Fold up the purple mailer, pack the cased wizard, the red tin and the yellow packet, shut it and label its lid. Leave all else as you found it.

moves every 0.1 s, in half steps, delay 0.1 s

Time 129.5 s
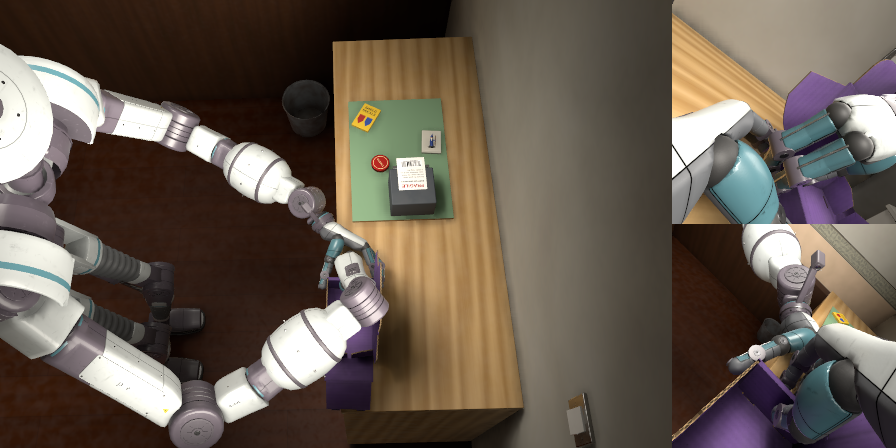C565 R497884382508599506478496597003t523549652i530576653m506569654e411851297 L498885383500523403400495499119t521517651i530370654m506375654e375870496

hold
R500516500t501519493i499492498m500491497
R500508500t501521492
R500504500t500510497i500496499m500495499
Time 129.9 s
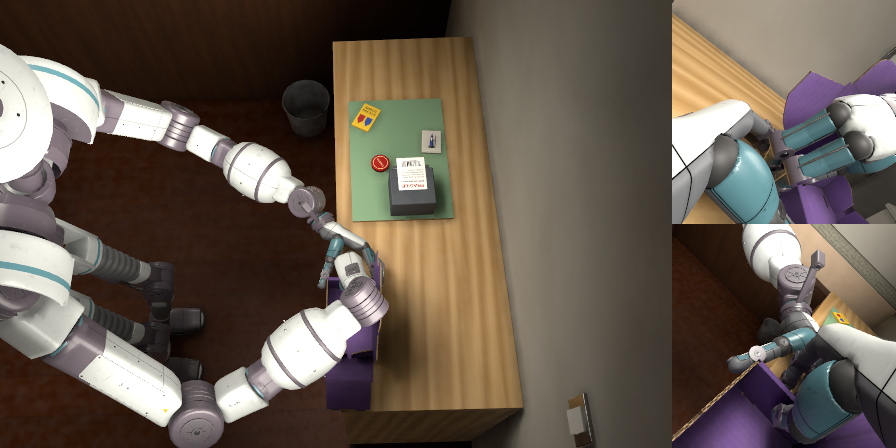C565 R497884382508599506478496597003t523549652i530576653m506570654e411851297 L498885383500523403400495499119t521517651i530370653m506374655e375870497

Rt501500500i501500500m501500500
Rt500499500i501501500
Rm500501500 Lt501483505i500510503m500506500
Rt500500499i500501499m500501499
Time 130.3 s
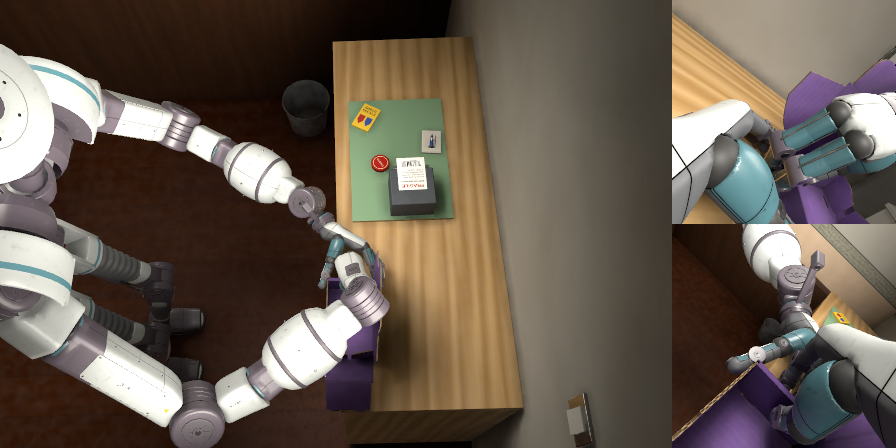C565 R497884382508600505478497597007t524546653i530577653m507570655e412851297 L498885383499523403400495499119t521517651i530370654m506374655e375870497

Rt500500499i500502500m500502499 L500502498
Rt500496499i500506500m500506499
Rt499491500i500507501m500509500
Rt498489501i500506502m499508501
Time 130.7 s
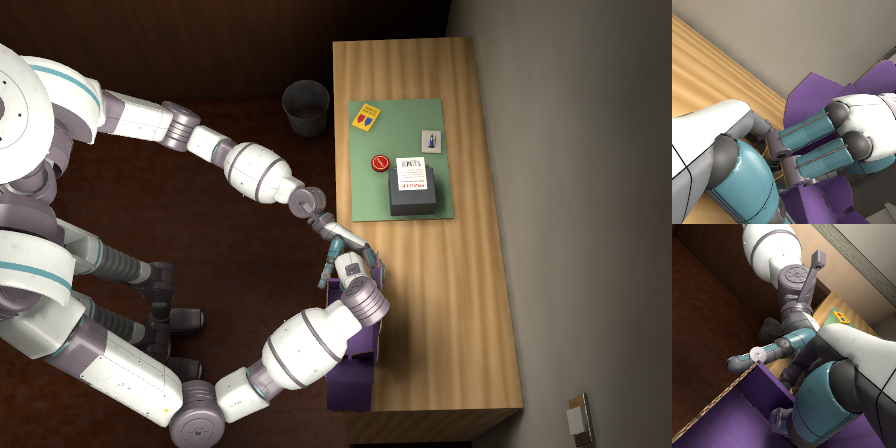C565 R497884382508600505478497598014t523543652i530581653m507574654e411851297 L498885382499522403400495500119t521518650i530370654m506374655e375870496

hold
R500494502498506498500t499497501
R503482504494518499500i499499500
R505474505490528497500t500501500i499498500
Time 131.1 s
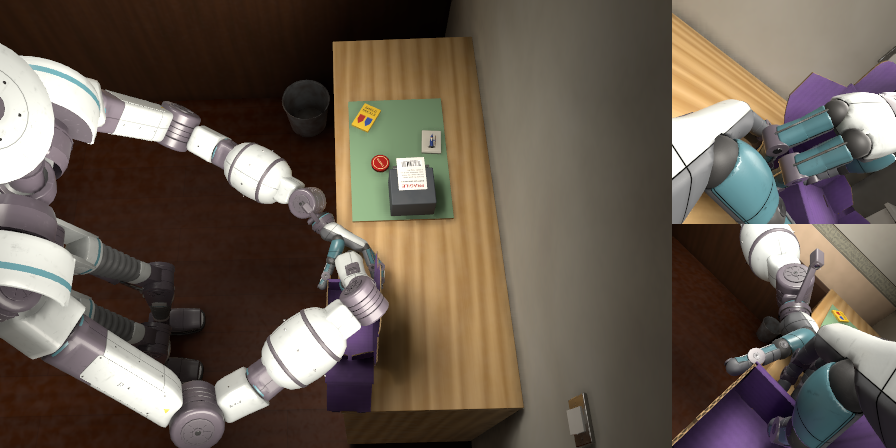C565 R497884383509600504481498598028t522534653i530585655m506580655e411851297 L498885382499522403400495500119t521517650i530371654m506374655e375870496

R507470507487532496500i500498500
R505472507485526496500t500503500i500496500m500498500
R503474506484518498500t499500500i500499500m500499500
R501478506482508500500t500506499i500495499m500497499
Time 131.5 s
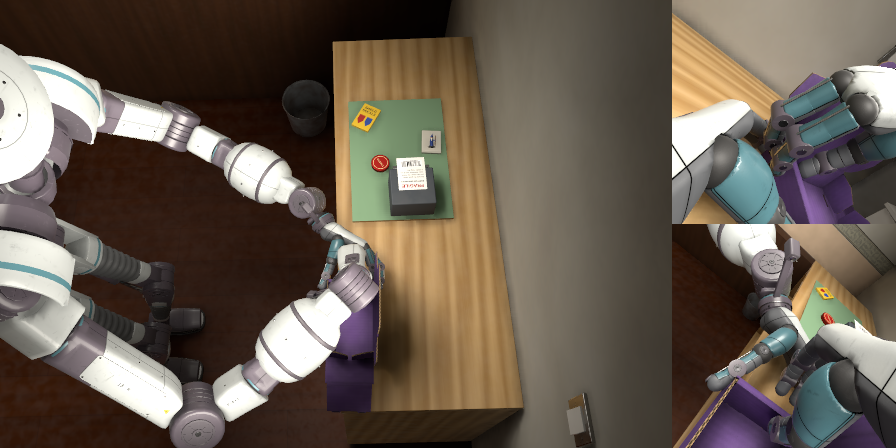C565 R499878383510599493500507600024t522536653i530582655m506580655e412850296 L498885382499522403400495500119t521517651i530371654m506374655e375870496

R501480508480504501500t500501500i500498500m500498500
R501484506484500500500t500504500i500495500m500495500
R499494504490500499500i500496500m500495500
R500498502494500501500t500503500i500495500m500495500
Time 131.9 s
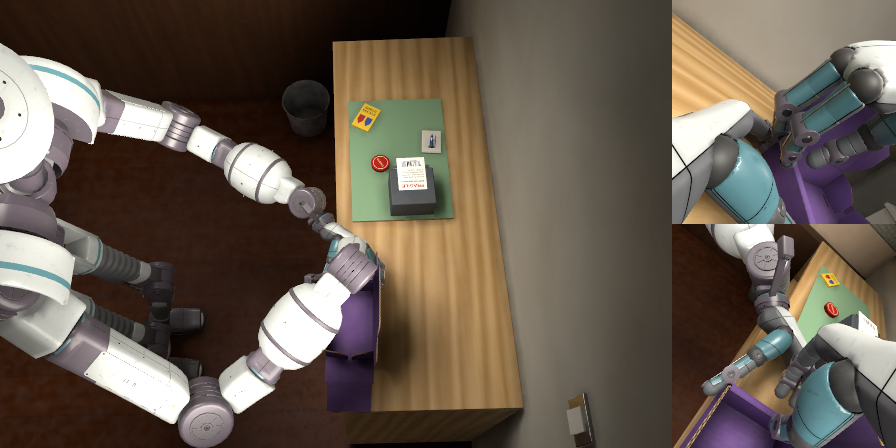C565 R499874384510598481503519598018t521539653i530578655m506576655e417846298 L498885382499522403400495500119t521517651i530371654m506374655e375870496

R500500502494500501500t500504500i500495500m500495500
R500498502i500495500m500495500
Rt500504500i500495500m500495500
Rt500504500i500495500m500495500
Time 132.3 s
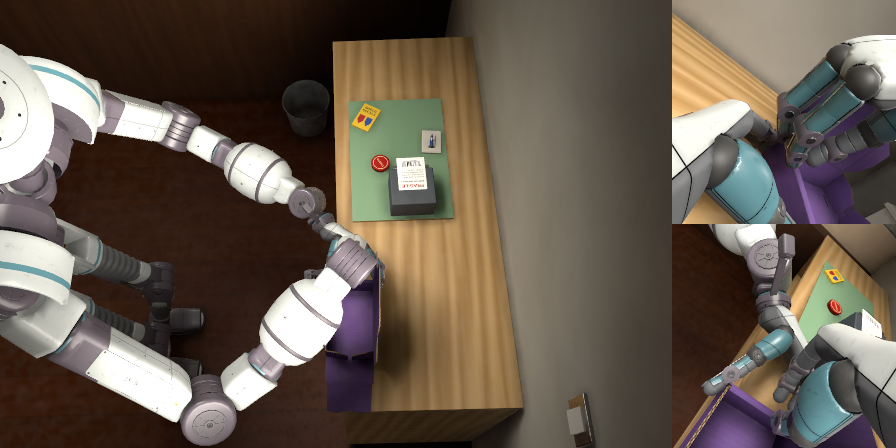C565 R499874384510597477503522597007t522543653i530572655m506569655e418845299 L498885382499522403400495500119t521517651i530371654m506375655e375870496

Rt500504500i500495500m500496500 Lt500482504i500508502
Rt500504500i500494500
Rt500504500i500496500
Rt500504500
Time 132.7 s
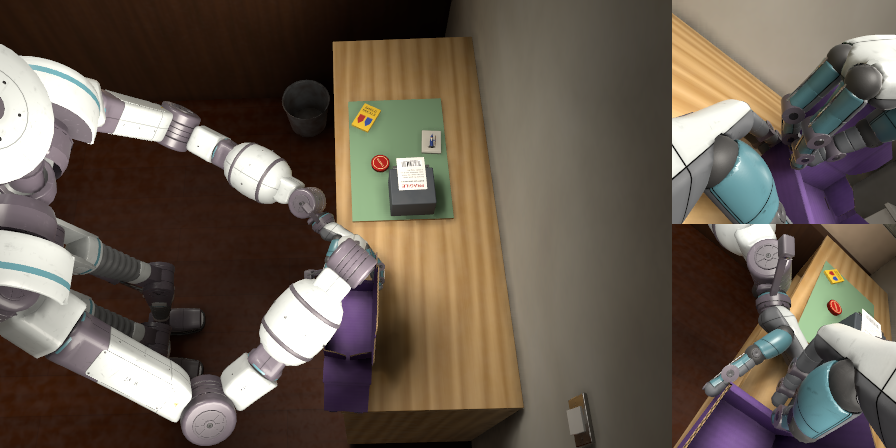C565 R499873384510597477503522597000t522548653i530566655m506565655e418845299 L498885382499523403400495500119t521516651i530372654m506375655e375870496

Rt500503499i500496498m500498499
Rt501510496i500492496m500496498 Lt500482504i499508502m500506500
Rt501512495i499491496m500496498 Lt501481505
R500502500t500504499i500496499m500499500 Lt501480505i499509502
Rt500501500i500498500m500501501
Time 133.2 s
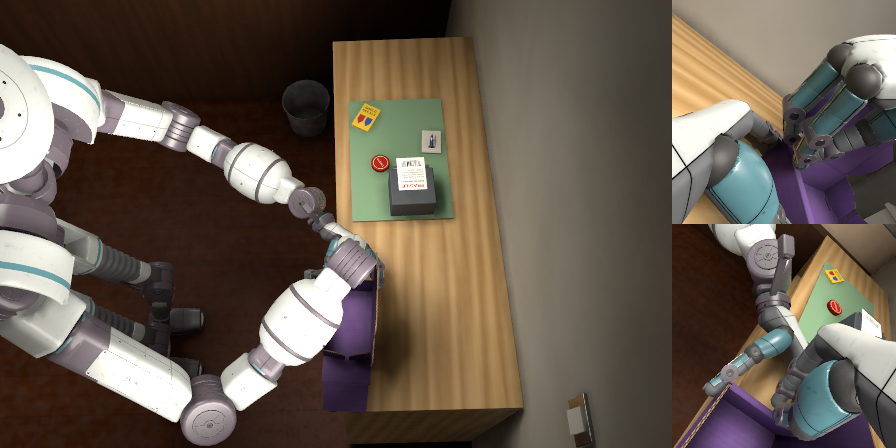C565 R499873384510597477503522597000t521551652i530564654m506562653e418845299 L498885382499523403400495500119t520516651i530373654m506375655e375870496

Rt501500500 Lt501477506i500510503m499507501
Rt500501499i500498499
hold
hold
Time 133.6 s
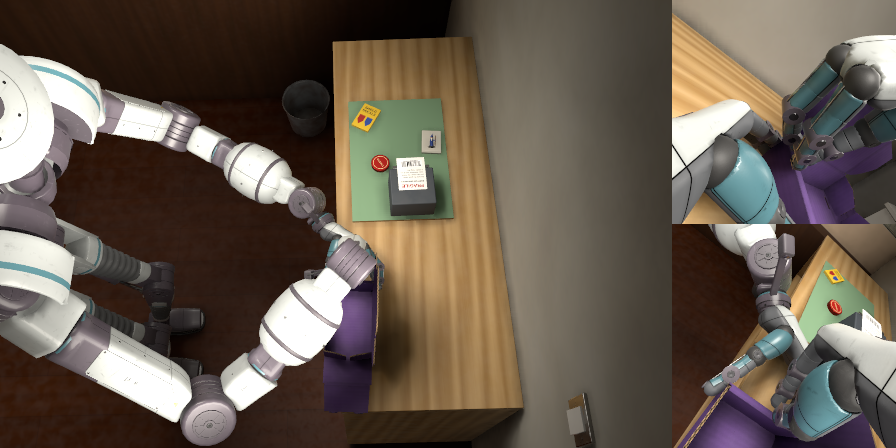C565 R499874384510597477503522597000t521549653i530564655m506563654e418845299 L498885382499523403400495500119t521516651i530373654m506375655e375870496

R500502500490502501500
R500506500482502502500t501502500
R500506500478504503500t501503500i499498499
R498510500478504503500 Lt499478505
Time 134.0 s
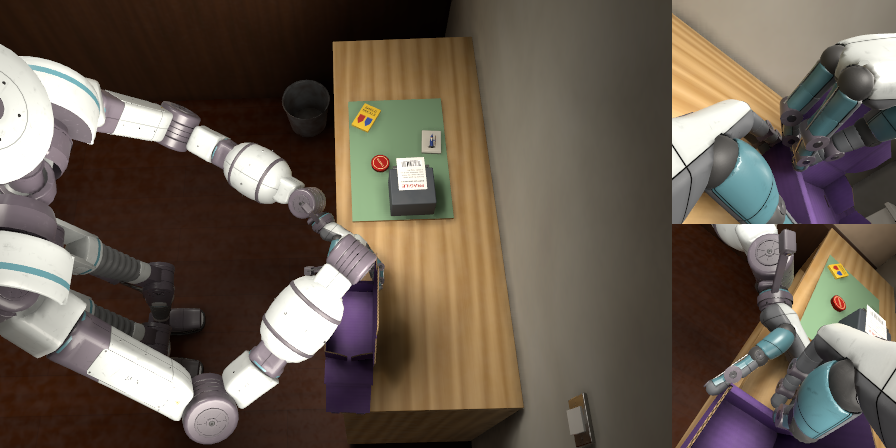C565 R499874384509595472504528596000t521549652i530564654m506563654e420844300 L498885382499523403400495500119t521516651i530372654m506374655e375870496

R500514500486502502500
R500520500
R500518500
Rm500502501
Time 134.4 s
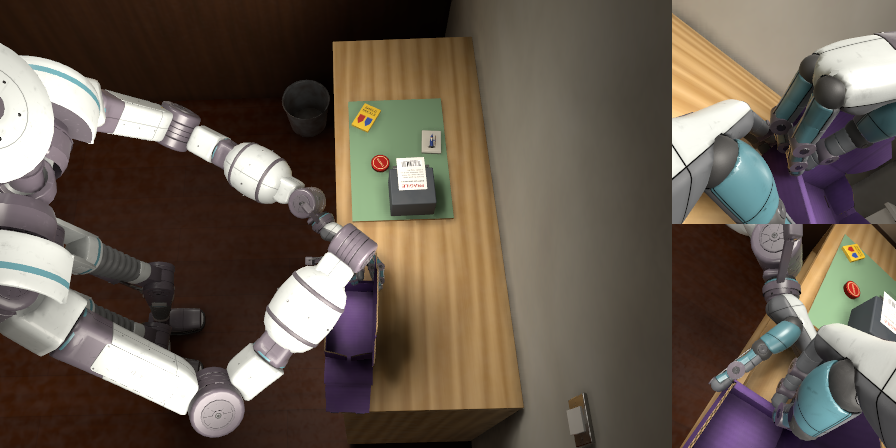C565 R499876384507592462505537593000t521550653i529565654m506561653e423843303 L498885382499523403400495500119t521515651i530372654m506374655e375870496

Rt501505499i500494499m500501501
hold
hold
R497500496496500503500t501504499i500497499m500502502
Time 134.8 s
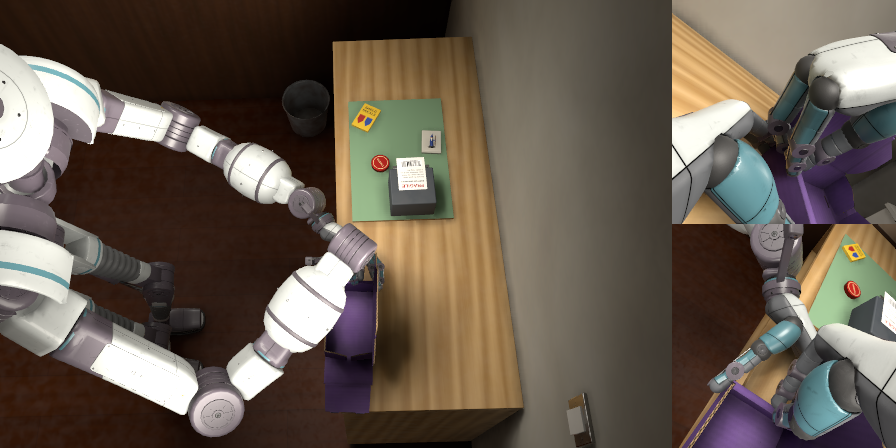C565 R499877384508592462505537593000t521549653i530563655m506560652e423843303 L498885382499523403400495500119t521515651i530372654m506374655e375870496

R499492494492500501500t501501499i500503500m500506502
R499492494t501497500i500506500m500508502
R501496494t500496500i500509501m500508501
Ri500505500m500506500
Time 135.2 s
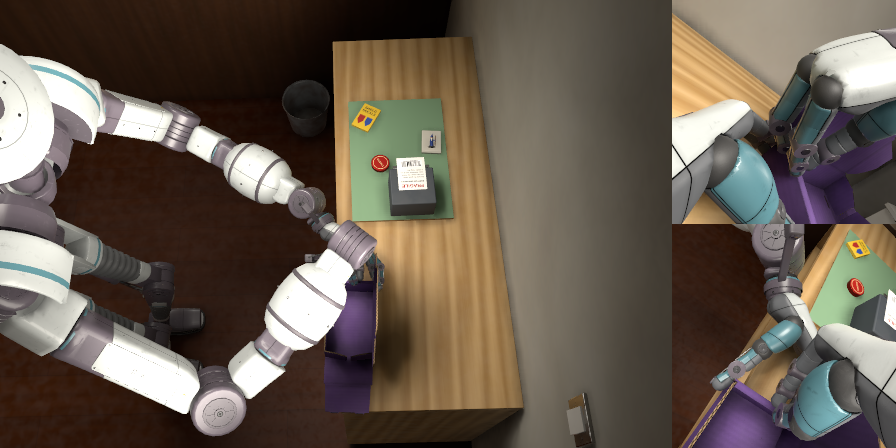C565 R498875383507591459505541591000t521549653i530566655m506565654e424842303 L498885382499523403400495500119t521515651i530372654m506374655e375870496

Rt500498500
R500504500
R500510500
R500514500
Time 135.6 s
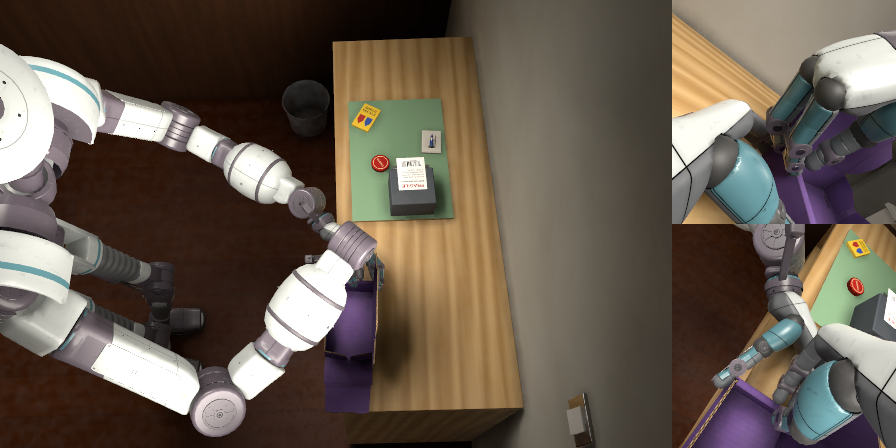C565 R498876383507591459505541591005t521545653i530571655m506571654e424842303 L498885382499523403400495500119t521515651i530372654m506374655e375870496

R500514500
hold
hold
hold
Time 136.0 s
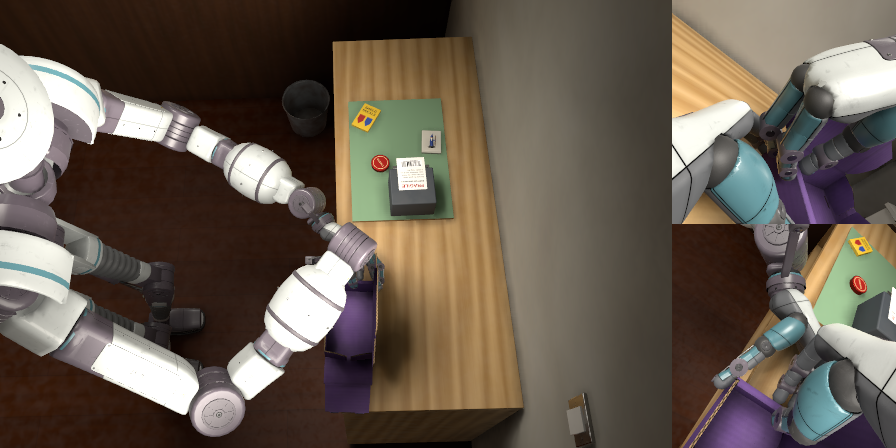C565 R498878383507591459504541591006t521545653i530571655m506571654e423842303 L498885382499523403400495500119t521515651i530372654m506374655e375870496

R500498500m500497500 Lt501480504m500509500
R500494502m500496500
R501494504i500499500m500495500
Rt501506498i500495498m500499499
R500506502
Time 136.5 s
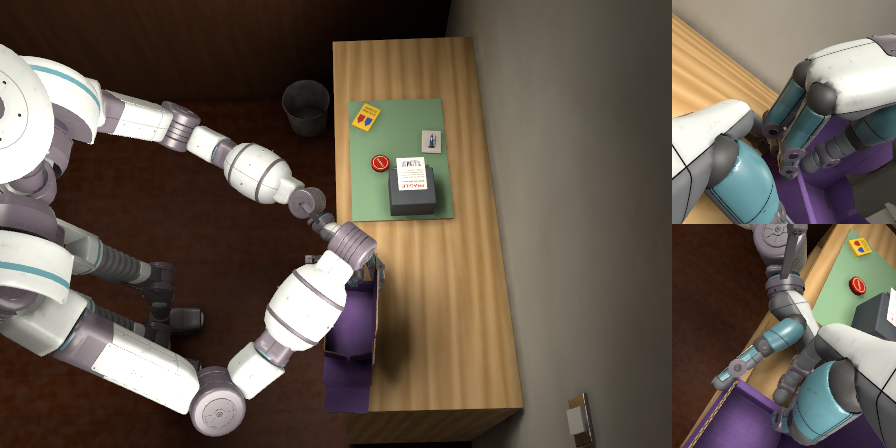C565 R498877383507591459504541591004t521545653i530571655m506568655e423842303 L498885382499523403400495500119t521514651i530372654m506375655e375870496

R500514500t500506499i500496499m500501499
R500520500
R500524500
R502526498
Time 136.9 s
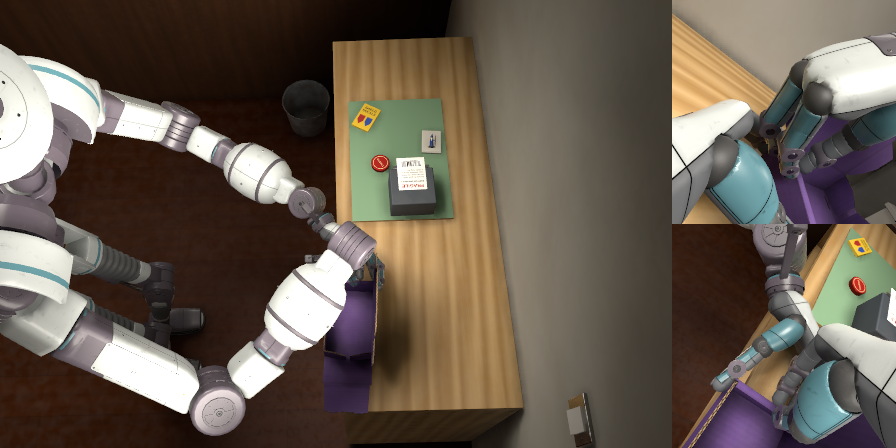C565 R498877384508591459505541591000t521548653i530567654m506568653e423842304 L498885382499523403400495500119t521514652i530372654m506374655e375870496

R502524498500500502500
hold
hold
hold
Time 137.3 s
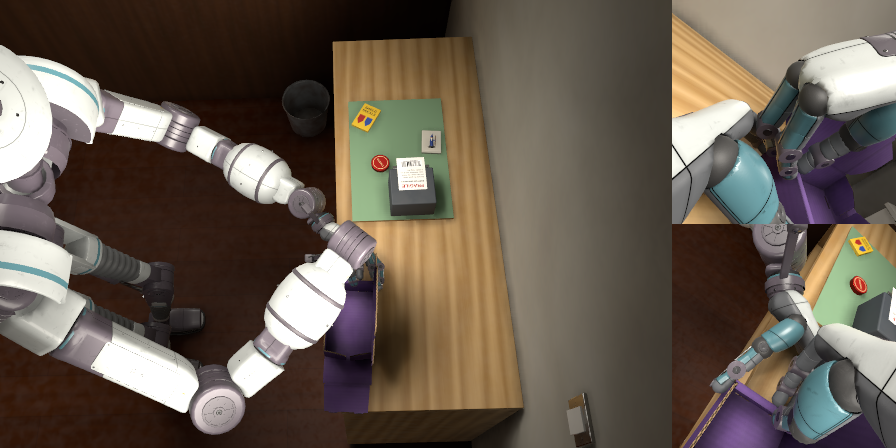C565 R498878384507591459505541591000t521546653i530566654m506568653e423842304 L497885382499523403400495500119t521513652i530372654m506374655e375870496

R501526496
R501532496
R501538496
R501542496
hold
R503542494
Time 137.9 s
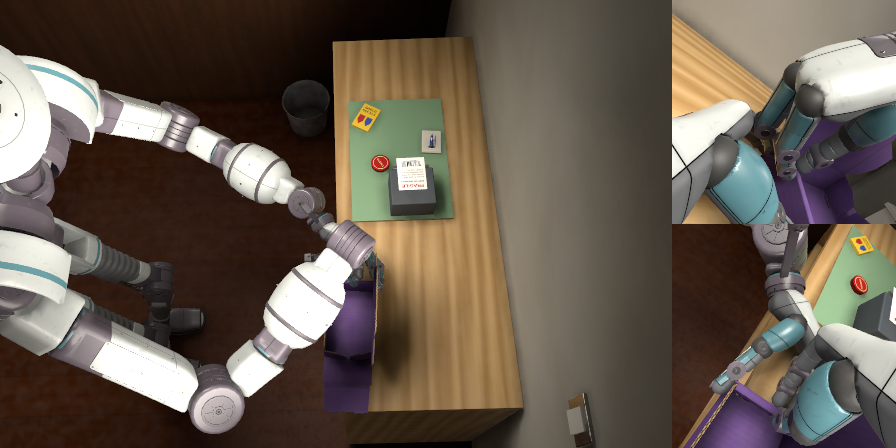C565 R498878384508591458505541591002t520544653i530566654m506568653e423843304 L497885382499523403400495500119t521513652i530371654m506373655e375870496

Lt501483504i499512503m500511501
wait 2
R503548494
R503552495
R503554495
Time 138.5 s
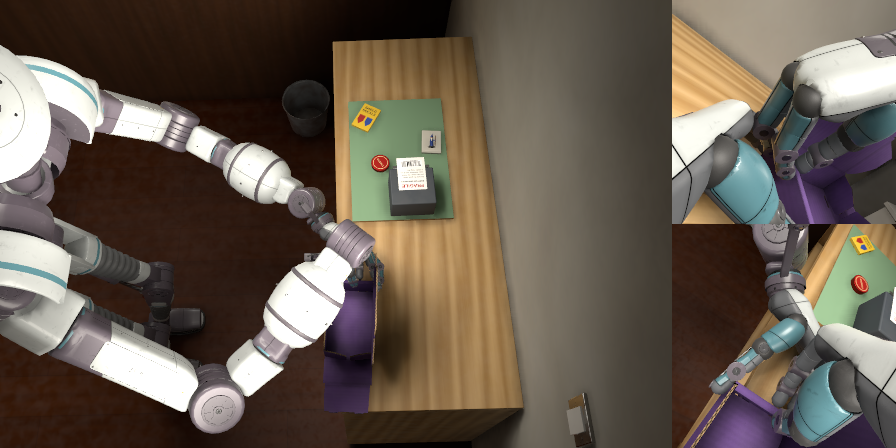C565 R498879384508590458505542591004t520543653i530566654m506568653e423843305 L497885382499523403400495500119t521512652i530371654m506373655e375870496

hold
Rt502513497i500497499
Rt501514496i500496498m500499500
Ri500494498m500498500
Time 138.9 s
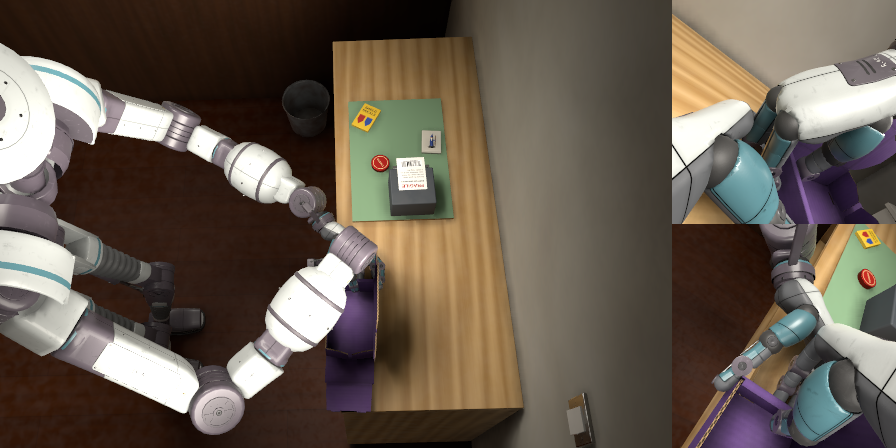C565 R499885384507591459505541591007t520541654i530568654m506569654e422845304 L498885383499523403400495500119t521514652i529372654m507374655e375870497

R500500500t501514496
hold
Rt502516495i499492497m500497498
hold
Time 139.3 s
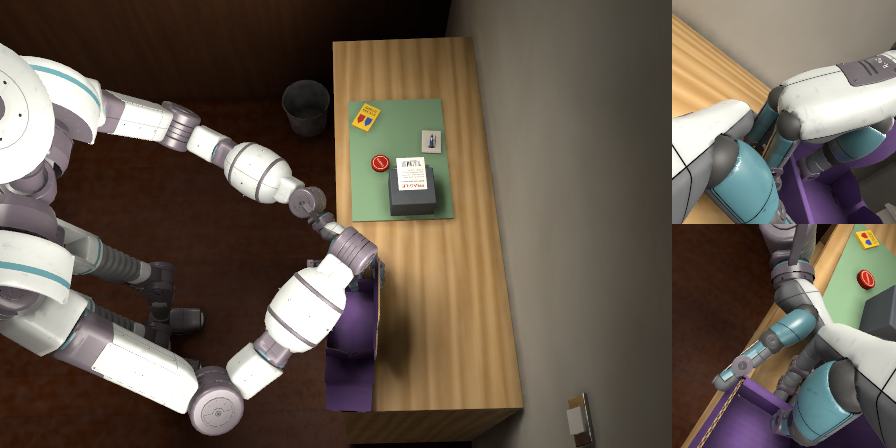C565 R499884383507591459505540591007t520542654i530568654m506569654e422845304 L498885383499522403400495500119t521514652i529372654m506374655e375870497

R500500500t502517495i499491497m500496498
hold
Rt502519494i500490496
hold
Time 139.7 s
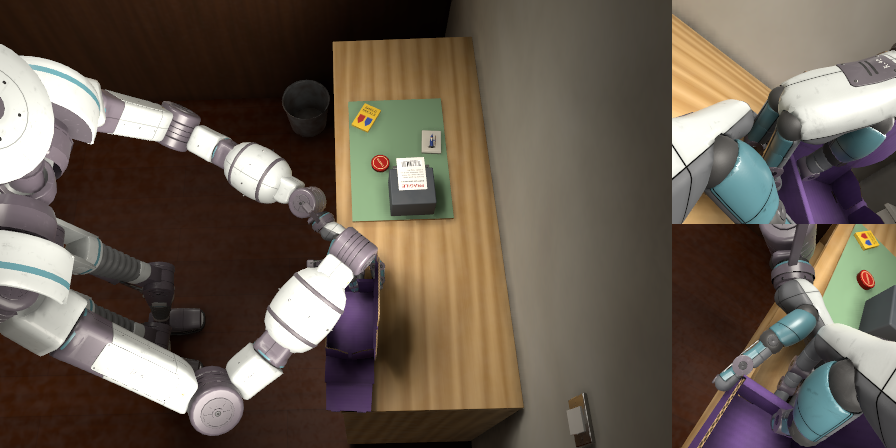C565 R499884383507591459504540591006t520542654i530568654m506569654e422844304 L498884383499522403400495500119t521513652i529372654m506374655e375870496

Rt502520494i500489496m501495498
Rt501510497i499494498m500498499 Lt499483504i501511503
Rt500499500i499500500m499500500
Ri500501500m500501500
Ri500501500m500501500
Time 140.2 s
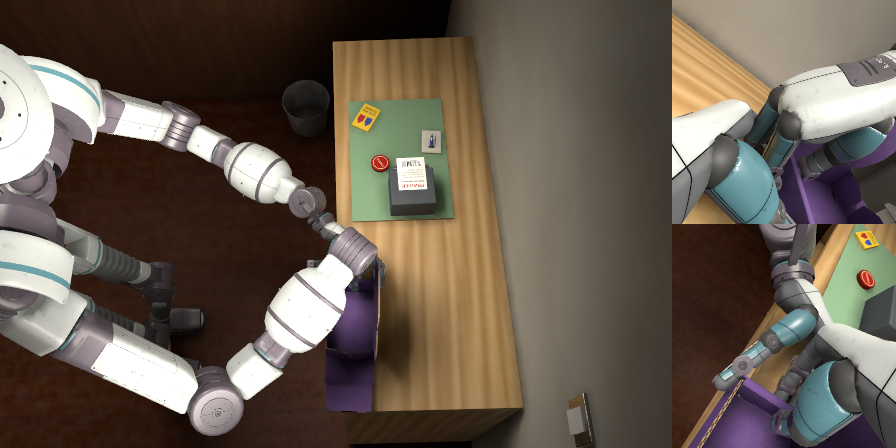C565 R499884383507591459504540591007t520541654i530568654m505569654e421844304 L498884383499522403400495500119t521514652i530372654m506374655e375870496

Rt500501500i500501500m500502500
Rt500501499i500501500m500502500
Rt500497499i500506500m500506500
Rt500498499i500508500m500508501
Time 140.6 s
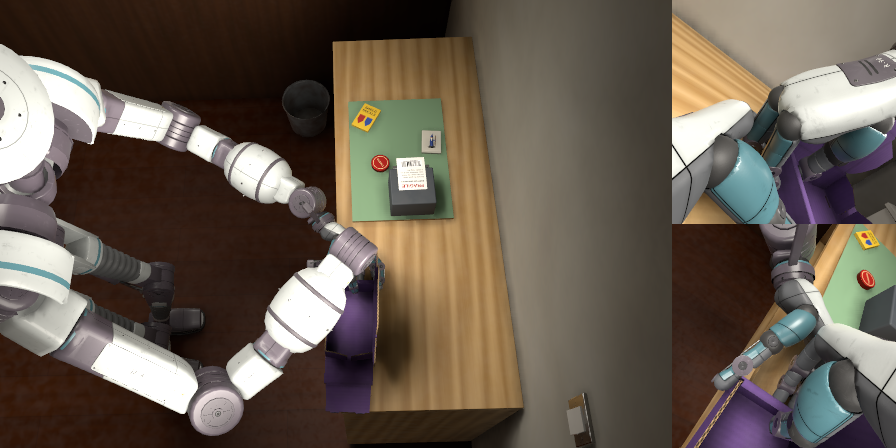C565 R499884383507591459504540591011t520538654i530570654m505570654e422844304 L498885383499523403400495500119t521514652i530373654m506374655e375870497

Rt501499499i500506500m500508501
Rt501502500i500502500m500507501
R500502500506500499500
R497506496516498500500
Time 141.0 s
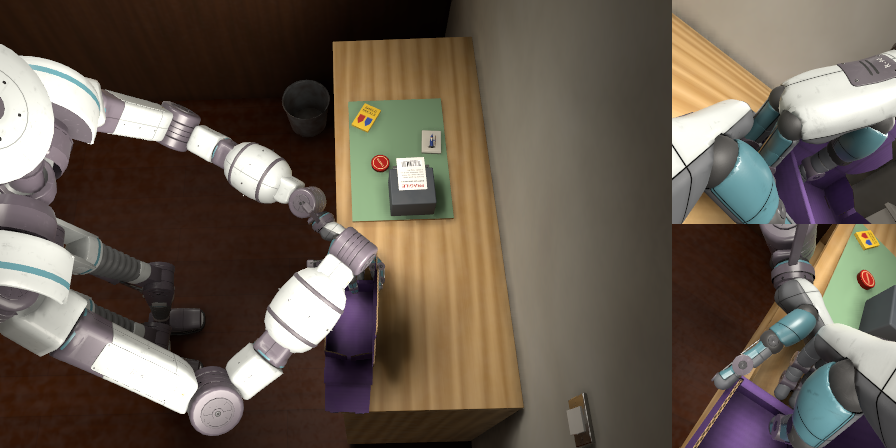C565 R499884383507591459504540591020t521537653i530577654m506577654e422844304 L498885383499523403400495500119t521514652i530373654m506374655e375870497

R497512492526498500500t500501500
R499520490530498500500m500501500
R501520492524500499500m500499500
R501514496512500498500m500498500
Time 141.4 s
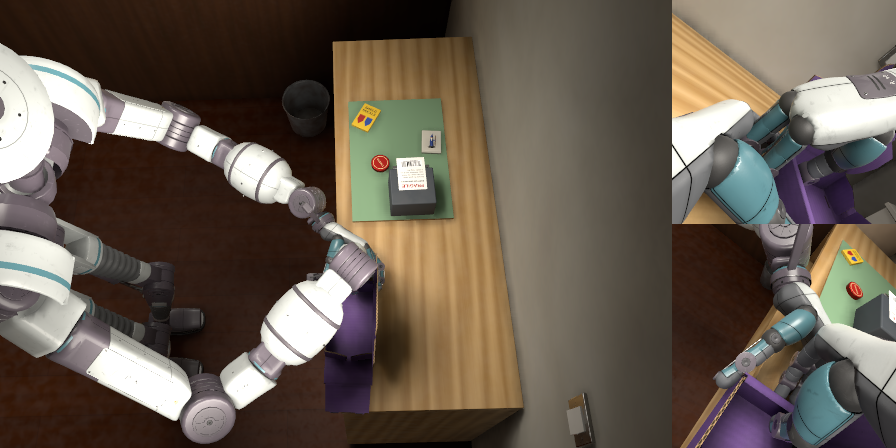C565 R498886383508596474503526597020t521538653i530577654m506581655e416848299 L498885382499523403400495500119t521514652i530373654m506374655e375870496

Rm500497500
Rm500497500
Rt500504500i500498500m500497500
Rt500506500i500496500m500495500
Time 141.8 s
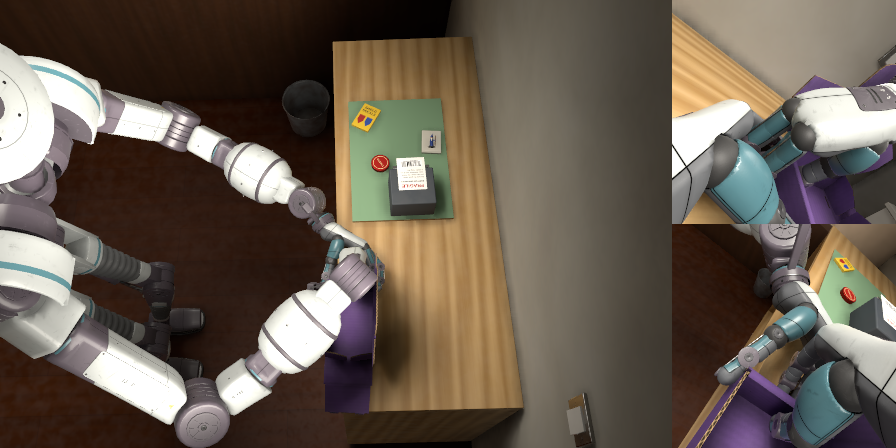C565 R499888383508597479503521598018t521539653i530577654m506578655e414849298 L498885382499523403400495500119t521514652i530373654m506374655e375870496

Rt500501500m500495500
Ri500496501m500495500
Ri500496500m500495499
Ri500495500m500495500
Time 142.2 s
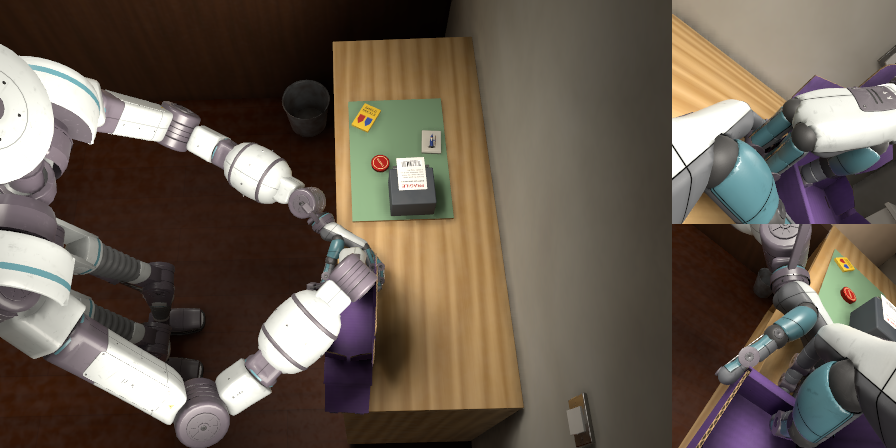C565 R499888382508597479503521598012t521540654i530573655m506572655e414849298 L498885382499523403400495500119t520514652i530373654m506374655e375870496

Ri500494500m500495500
Ri500495500m500495500
Rt501508498i500497498m500499499
Rt502518495i500493496m500497498
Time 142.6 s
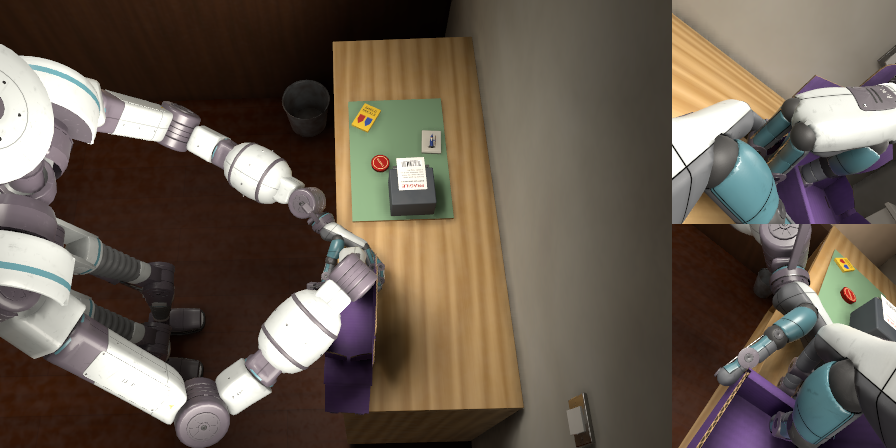C565 R499888383508597479503521598008t521539654i530568655m506567655e414849298 L498885382499523403400495500119t520514652i530373654m506374655e375870496

Rt503526491i499487494m501495496
Rt503525491i499485494m501493496
Ri499484494m501492496
hold
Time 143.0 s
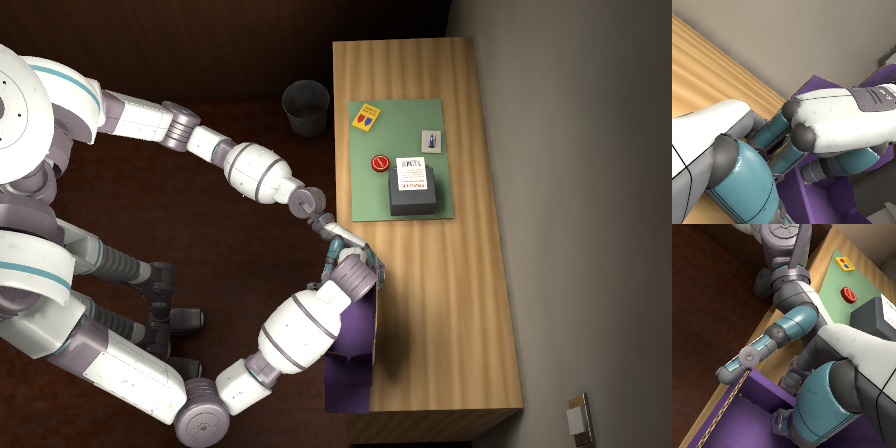C565 R499888382508597479503521598004t521543653i530568654m506568654e414849298 L498885382499523403400495500119t520515652i530373654m506374655e375870496

Lt501483504i500509502m499510501
hold
hold
hold
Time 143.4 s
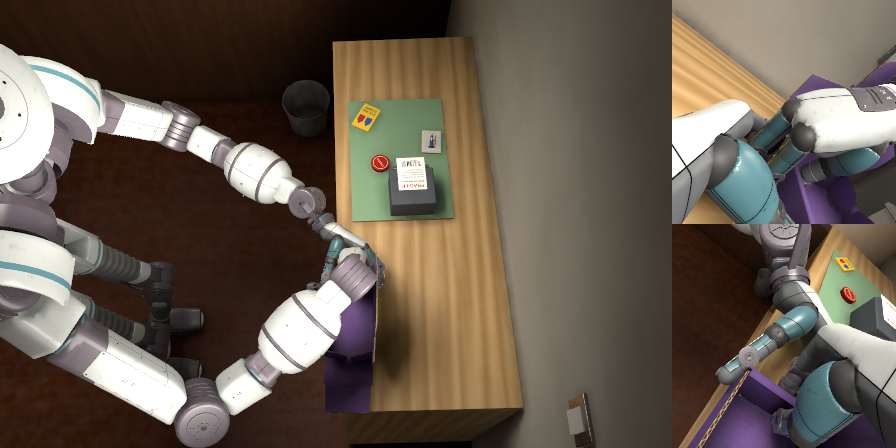C565 R499888382508597479503521598004t521543653i529567655m506568654e414849298 L498885382499523403400495500119t521514652i530374654m506374655e375870496

R498500500504500499500
R500502498514500500500
R499502494522500499500
R499504494526500498500
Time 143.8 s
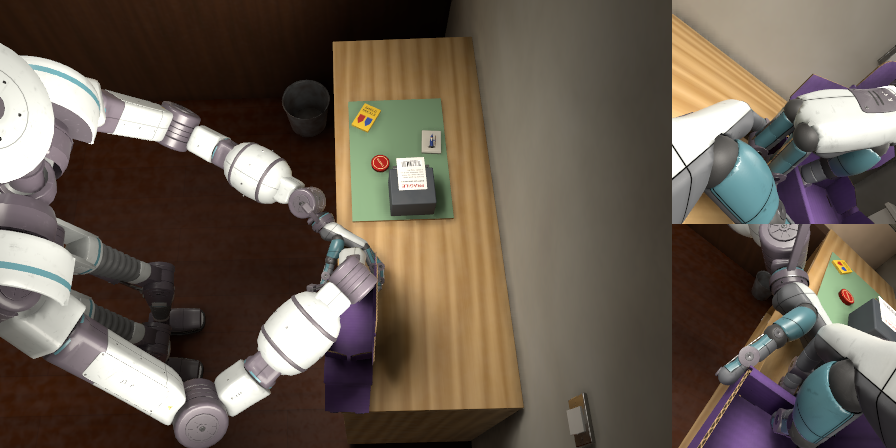C565 R499888383508598483503517599004t521543653i529567655m506567654e412850297 L498885382499523403400495500119t521514652i530374654m506374655e375870496

R499506494524500499500
R499506494524500499500
R499508494520500499500
hold
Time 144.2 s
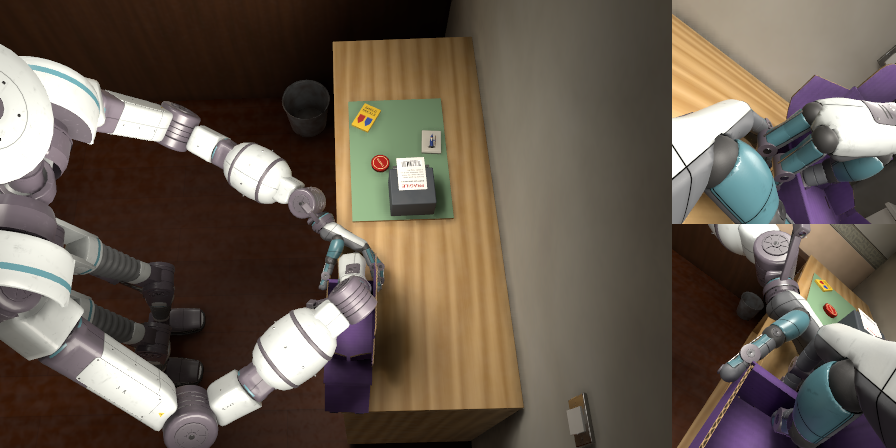C565 R498888382509600500504500600003t521544652i530568655m506568654e407854294 L498885382499523403400495500119t521514652i530374654m506374655e375870496

hold
Rt503521493i500483493m500490495
hold
R500506500t502516495i499487495m500492496
R500504500t501506499i499496499m501498499
R500502500t499500500i499500500m501500500
Rt500499500i500501500m501501500
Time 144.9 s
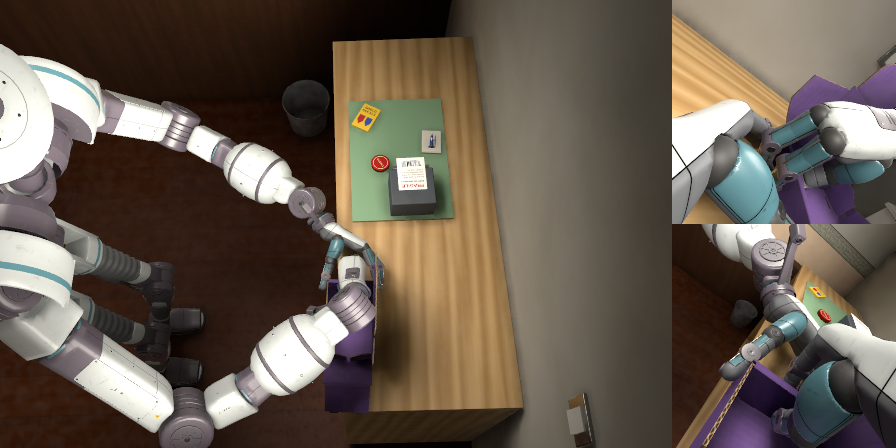C565 R498888382509599505504495600005t521543653i530569655m506569655e405855294 L498885382499523403400495500119t521514652i531374654m506374655e375870496

Lt500487503i499506502m500508501
R500500500498500500500t500500499i500501499m500501499 Lt500496501i500502500m500503500
R500496502496500501500t500498500i500503500m500503500 Lt500501500i500501500m500499500
R500492502496500501500t501493500i499510500m500509500 Li501500500
R500492502496500501500t501489500i500512500m499511500 Lt500500499i500499500m500499500
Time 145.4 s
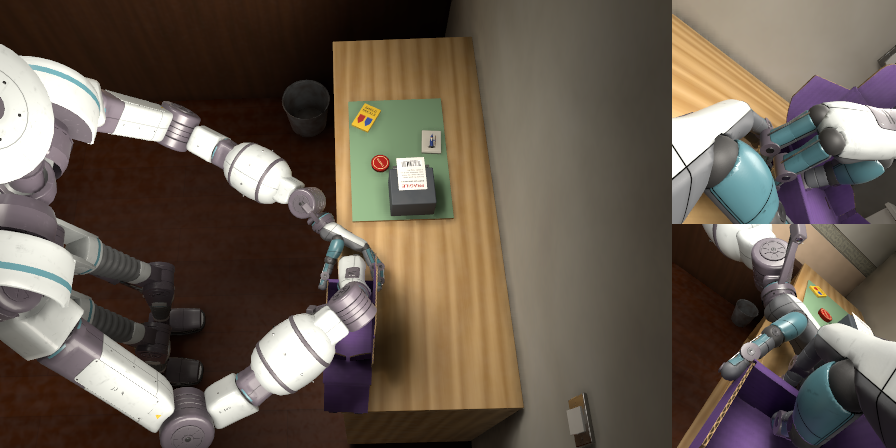C565 R498888382509600503504496600009t521541652i530571655m506571654e405854294 L498885382499523403400495500119t521516651i530373654m506374655e375870496

R500494500494500501500i500508500 Lt500500499i500499500m500499500
R500494502t500497501 Lt500502498i500498499m500497499
Rt500502501m500501500 Lt500506497i500493497m500492497
Lt500504498
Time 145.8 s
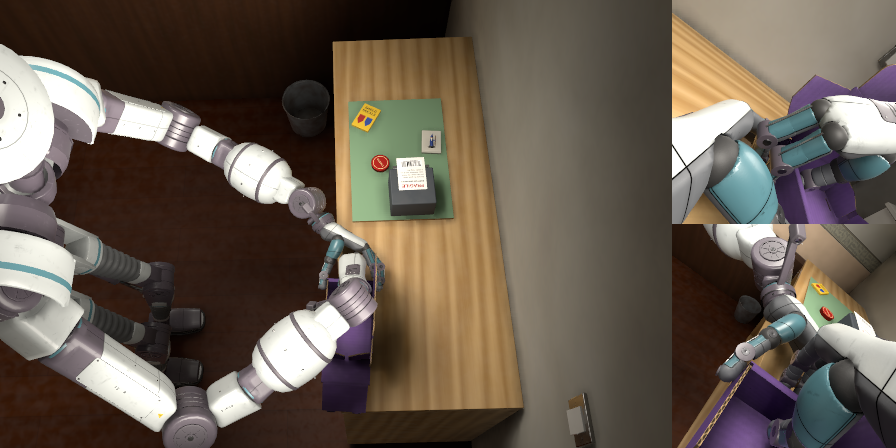C565 R498886382509600500504500600030t521531653i530582655m506582654e407853294 L498885382499523403400495500119t521517650i531371654m506372655e375870496

Rt500503500 Lt501501500
Li499498499
Li499500499
hold
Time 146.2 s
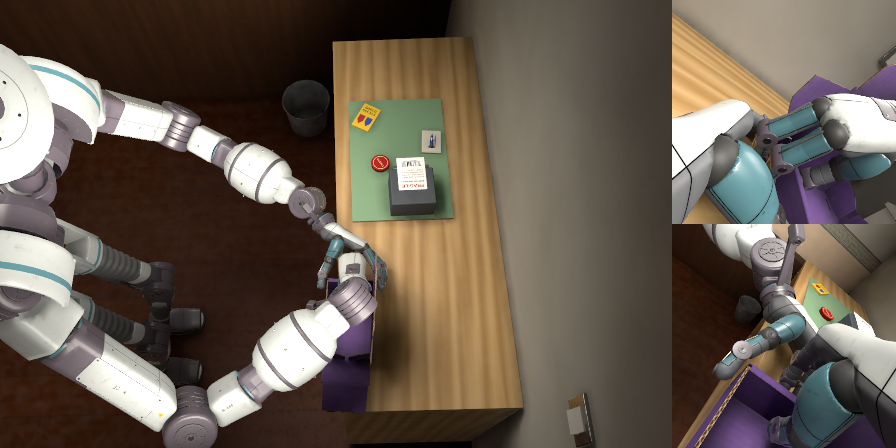C565 R498886382509600500504500600027t521535653i530582655m506582654e407853294 L498885382499523403400495500119t521520649i531365651m506365652e375870496

hold
R497462492500502500500t500498500i500501500m500502500 L501492536507510493500t500496502i500503502m500504502
R494426485502504500500m500501500 L503484568514520484500t500493503i500505503m500506502
R491412467506506497500t500495500i500504500m500504500 L502476574519526477500t500491504i500508504m500509502
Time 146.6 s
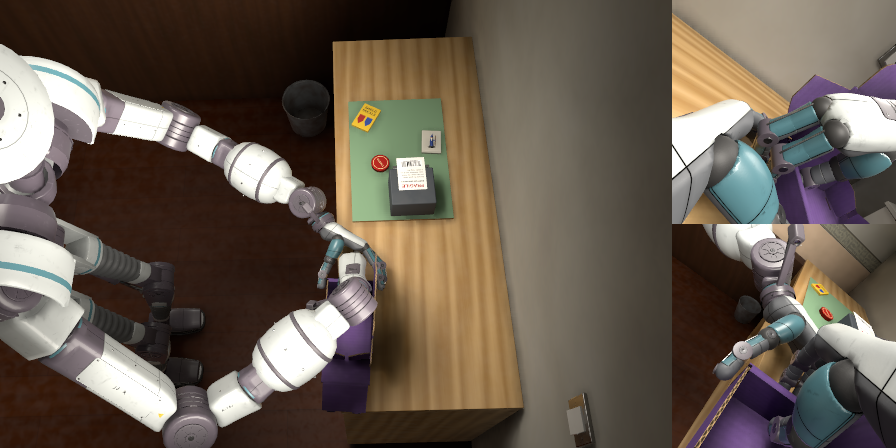C565 R498885382508600500504500600027t521535653i530582655m506582654e407853294 L497885384497524403400496502119t522519649i530366651m506366653e375869498

R487434449510506499500t500494500i500506500m500505500 L495480549519526477500t500490503i500509503m500510501
R487454419518506496500 L492478527519526477500t500490502i500511502m500511501
R487466403524504495500t500502500i500498500m500498500 L492476515519526479500t500491500i500510500m500511500
R478482396527504494500t500504500 L491478507519526479500t500490500i500509500m500511500
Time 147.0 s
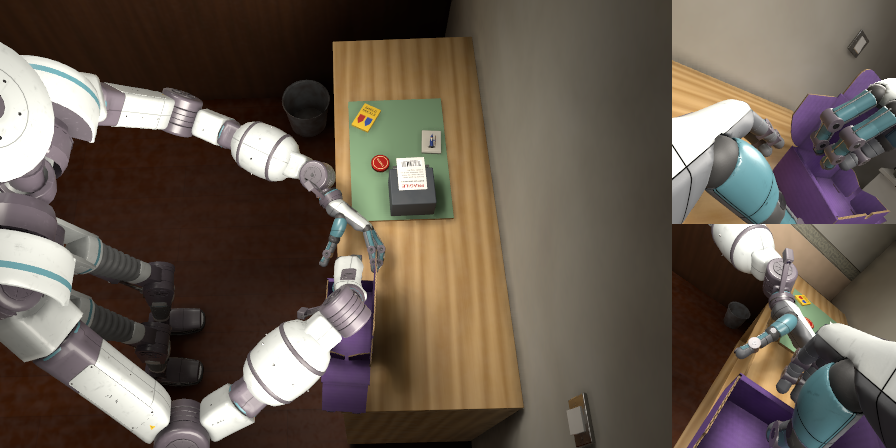C565 R497869372511599506508493599038t521529653i530587655m506587654e404850284 L497881396486538409402511519110t522508653i530377655m506378655e378864505

R472490397529504494500 L489478508519526479500i500509500m500511500
R464500398533504491500 L489478510519526477500i500510500m500511500
R460506399535504491500 L489478510519526479500t499499498i500510500m499505500
R456512397535504491500e389526469 L489478506517526479500t499495500i500503500m499505500
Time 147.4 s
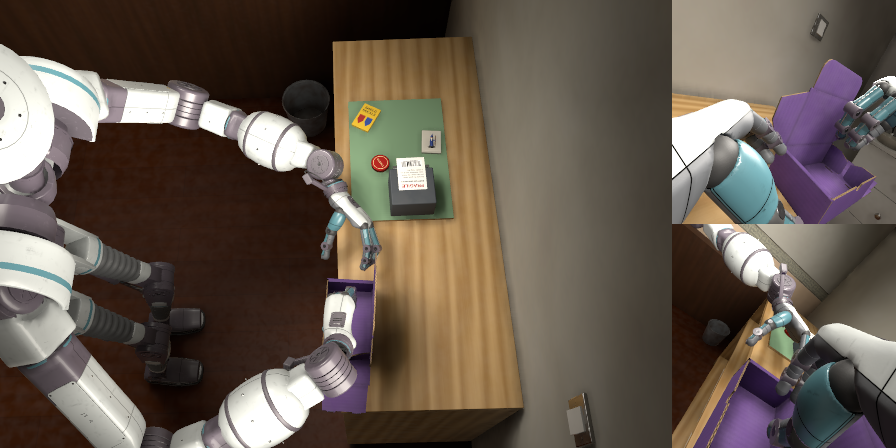C565 R492866353517595526510472595031t521532653i530584655m506584654e386852271 L494877398478553418410521538086t522497654i530390655m506392655e384859508

R456514397535506491500 L487478506517526479500t500492500i500503500
R456518399537506491500 L487478508519526479500t500498500i500501500m500501500
R456520403537504491500t500501500i500497500m500498500 L489478508519526479500t500493500i500506499m500503499
R458528413535504491500t500502500m500499500 L490480503519526479500t500499500i500501500m500503500
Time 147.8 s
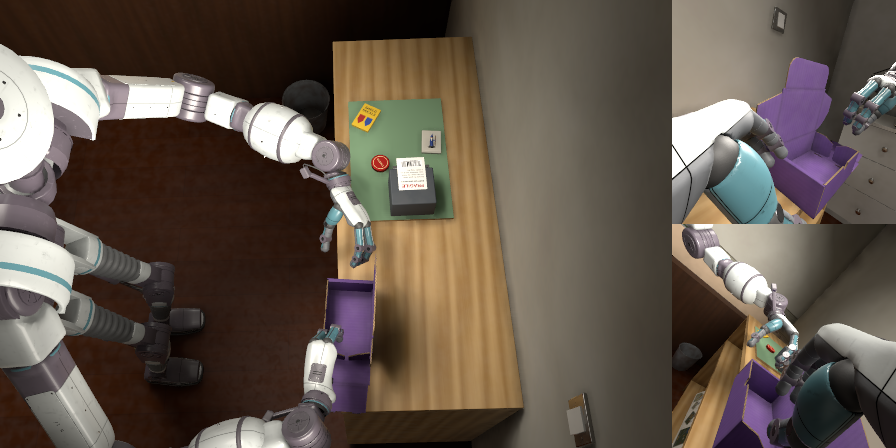C565 R483867333524584548511448585031t521532653i530584655m506584654e364857266 L491873400473567431422527557075t521492653i530395655m505396655e389854511

R459536425535506491500t501509498i500493498m500497499 L494484497519526479500t500496500i500503500m500506500
R463548438535506491500t500502500i500499500m500498500 L499486490519526477500t500495500i500505500m500508500
R465554448537504491500i500501500 L502490482519526479500t500491500i500509500m500510500
R465560454535504491500 L505492477519526479500t500489500i500511500m500505500
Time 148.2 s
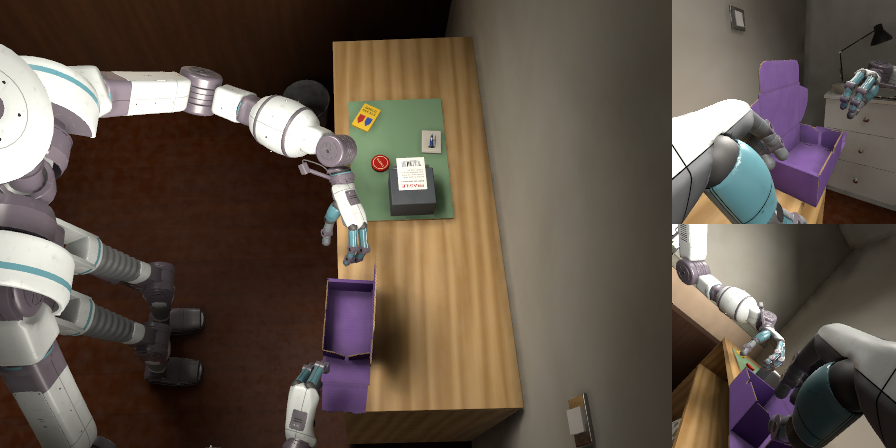C565 R475872318532568566509428569021t522538652i530578654m506581654e350864271 L490870400474580446438529573066t521488654i529400655m505402654e396849511

R467560454535504491500t499500500i500498500m500499500 L507490477519526479500t500489500i500505500m500505500
R470568460535504491500t500504500i500495500m500496500 L507492479519526477500t500491500i500505500m500504500
R473576467533504491500t500505500i500495500m500495500 L505494477519524479500t500497499i500504499
R479590481531504492500t500505500i500495500m500495500e515526548 L505494477519524479500t501488498i500512498m500506499
